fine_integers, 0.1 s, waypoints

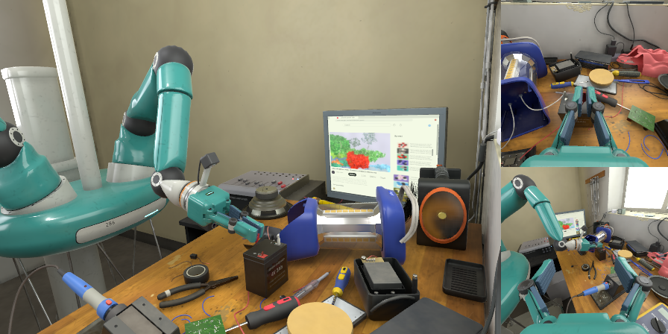R 420 -331 1024, 42 90 -7, 90 -43 -6, 96. L 642 -41 863, 96 -6 -29, -8 -100 -3, 6. Camera 954 -471 1101, -56 80 -23, 83 56 -9
41961,-33065,102374,-16026,-9545,-14367,9599,64186,-4126,86285,25006,-1236,18609,619

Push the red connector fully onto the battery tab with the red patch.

41938,-33074,102370,-16017,-9546,-14372,9600,64595,-4382,86205,24058,-1252,19657,695
